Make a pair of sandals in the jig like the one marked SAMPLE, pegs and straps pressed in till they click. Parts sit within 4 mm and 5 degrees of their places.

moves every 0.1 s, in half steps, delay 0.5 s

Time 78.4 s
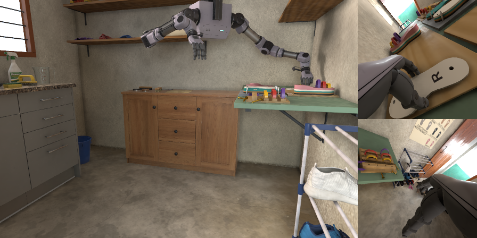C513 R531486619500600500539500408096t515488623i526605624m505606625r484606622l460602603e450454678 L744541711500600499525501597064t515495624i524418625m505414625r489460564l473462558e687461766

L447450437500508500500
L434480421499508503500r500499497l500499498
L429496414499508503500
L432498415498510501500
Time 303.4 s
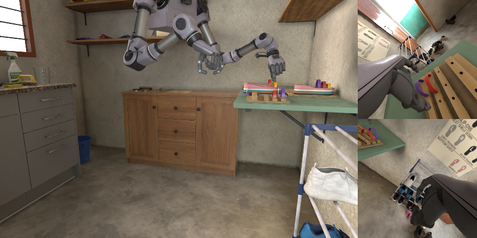C513 R531508493500600500595500469012t515527608i523565610m505544574r489540566l473538559e449491544 L632519577516599494519503598054t515501624i525407626m505457574r489460566l473463560e563489640

hold
L504518499t500499500i500501500
L509536497
L508538497
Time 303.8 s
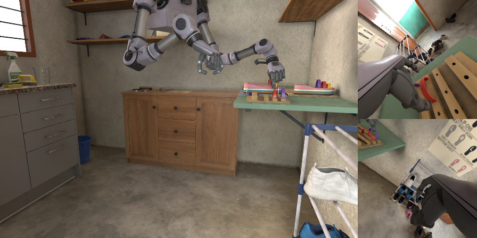C513 R532508493500600500595500469012t515527608i523565610m505544574r489540566l473538559e449491544 L631526574516598494519503598054t515501624i525407626m505457574r489460566l473463560e561489639

L504530499
L502526499
L499520498
L500512500
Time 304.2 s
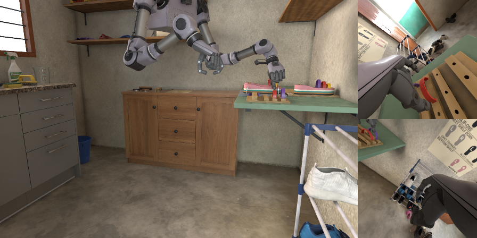C513 R532508493500600500595500469012t515527608i523565610m505544574r489540566l473538559e448491544 L631529574516598493519503598054t515500624i525407626m505457574r489460566l473463560e562489639

hold
hold
hold
Lt500496500i500503500
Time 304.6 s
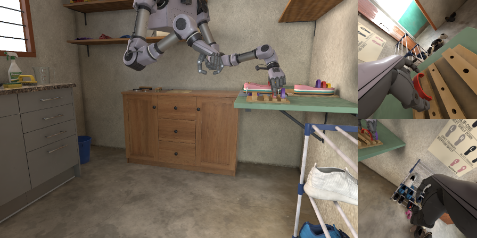C513 R532508493500600500595500469012t515527608i523565610m505544574r489540566l473538559e448491544 L632536573516598493519503598053t515500624i525408626m505457574r489460566l473463560e562489638

Lt500492500i499507500
Lt500489500i499509500
Lt500489500i499510500
Lt500498500i500502500
Lt501494500i499506500m500500498r500500498l500500498
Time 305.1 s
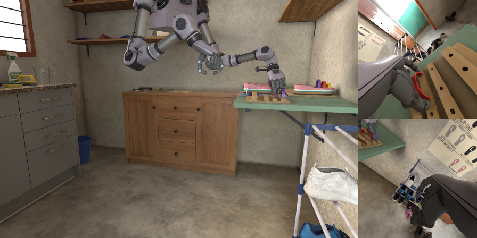C513 R532508493500600500595500469012t515527608i523565610m505544574r489540566l473538559e448491544 L632537573516598493519503598052t515499624i525408626m505457574r489460566l473463560e562489639

Lt501492500i499509500m500500497r500500497
Lm500500497l500500497
Lt501491500m500500497r500500497
Lm500500497r500500497l500500498
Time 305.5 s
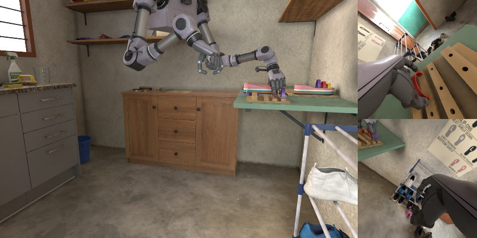C513 R532508493500600500595500469012t515527608i523565610m505544574r489540566l473538559e448491544 L632537573516598493519503598044t514493624i524413626m505457574r489460566l473463560e562489639

Lm500500497l500500498
Lm500500497r500500497l500500498
hold
L500492500m500500497r500499497l500499498
L500476500
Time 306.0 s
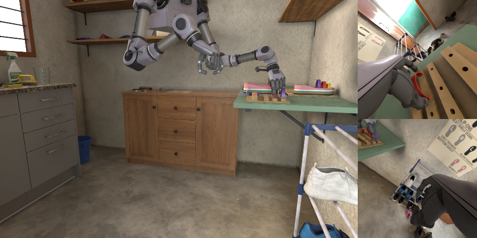C513 R532508493500600500595500469012t515527608i523565610m505544574r489540566l473538559e448491544 L632537573516598493519504598044t514494624i524413626m505456570r489460562l473463556e562489639

L500462500t502491500m500500497r500499498l500499498
L500458500
L500460500
L501458502m500499499r500499499l500499499
L508460523
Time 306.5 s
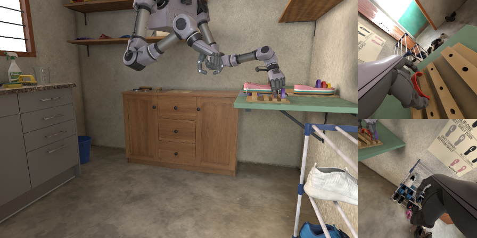C513 R532508493500600500595500469012t515527608i523565610m505544574r489540566l473538559e448491544 L632535573516598493519504598044t514494624i524413626m505456566r488460558l473462554e562489639

L517470558
L525484587
L530494602
L533498605
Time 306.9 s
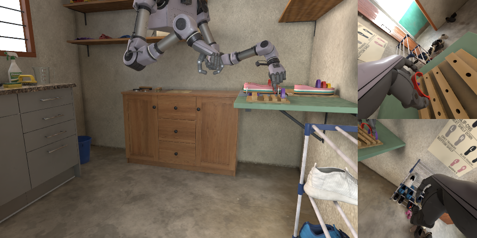C513 R532508493500600500595500469012t515527608i523565610m505544574r489540566l473538559e448491544 L632528573516598493519504598044t515494624i524413626m505456564r488459557l473461552e562489638

L533500605
L531502606
L531502606501498502500
L530500604
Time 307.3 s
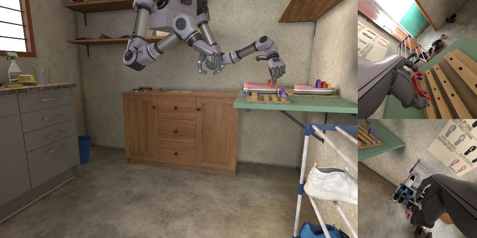C513 R532508493500600500595500469012t515527608i523565610m505544574r489540566l473538559e448491544 L636521587517598493519503598044t515494624i524413626m505455563r488458556l472461551e568488655

L530500604
L527504592
L522512573
L514514542
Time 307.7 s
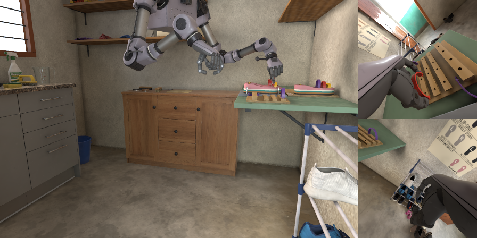C513 R532508493500600500595500469012t515527608i523565610m505544574r489540566l473538559e448491544 L642521608516598493519503598044t515494624i524413626m505455563r488458556l472461551e573484675

L506508517502500499500
hold
hold
L500508500
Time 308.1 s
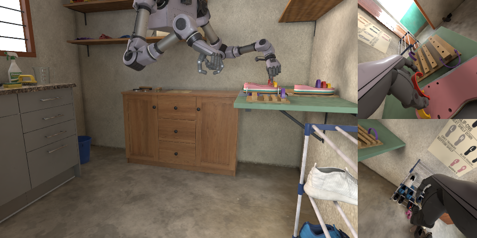C513 R532508493500600500595500469012t515527608i523565610m505544574r489540566l473538559e448491544 L649521630516599494518503598044t515494624i524413626m505455563r488458556l472461551e578472696

L500518500
L499520498
L500516500
L501510502
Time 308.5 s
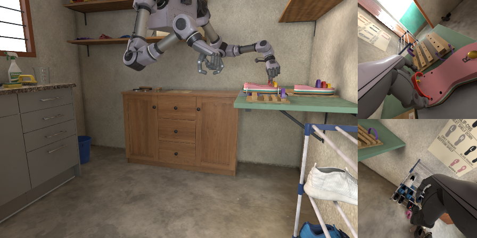C513 R532508493500600500595500469012t515527608i523565610m505544574r489540566l473538559e448491544 L651523636516599495518503598044t515494624i524413626m505455563r488458556l472461551e579470699

L500504500
hold
Lt500491500r500499500l500499499
Lt500493500i500506500
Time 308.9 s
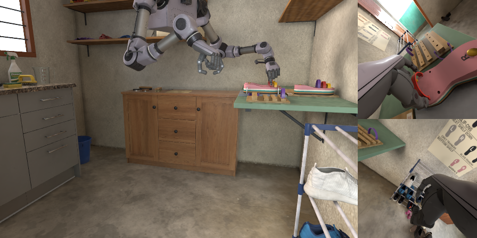C513 R531508493500600500595500469012t515527608i523565610m505544574r489540566l473538559e448491544 L651526635516599494518503598044t515494624i524414626m505455563r488458556l472461551e578471697

Lt500498500i500502500l500500501
Lt501500500i500499500r500501500l500501501
Lt501501500
Li500499500
Lt500501500i500499500
